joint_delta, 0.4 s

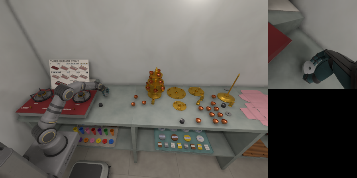R joints 30 43 11 80 -4 21 -7, 610 -199 896, 0 0 -100, 97 -25 0, 38, tips 13 14 104, 17 65 105, 3 64 105. Torso joints 533. Base. Camera -296 -593 1678, 78 9 -61, 8 -100 -4

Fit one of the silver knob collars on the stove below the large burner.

R516387541521518595469485t501515497i499489498m500494499 B500500500
